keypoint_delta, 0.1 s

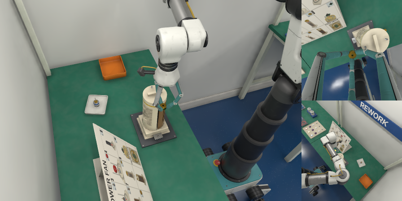R 67 711 551, 0 100 0, 54 0 84, 19, tips 0 -15 198, 15 9 200, -13 8 199. Base. Camera 979, 2 78 63, 100 -3 0

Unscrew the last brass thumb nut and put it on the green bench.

R516551455502500519499500479t500511497i478491492m520492492 B500500500
